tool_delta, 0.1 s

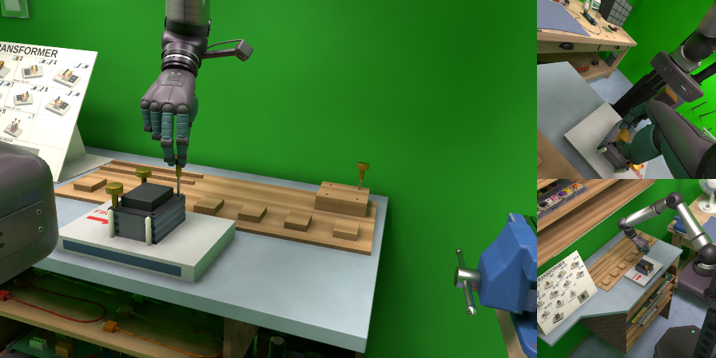R -129 216 671, 0 100 -8, -5 -8 -100, 17, tips 15 30 124, 24 62 125, 6 62 125, -10 43 56, -22 42 51. Base. Camera 361, 2 34 94, 100 -6 0

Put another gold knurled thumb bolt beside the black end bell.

R499500507500500500485t502521493i498489496m500490496r500500499l500500500 B500500500
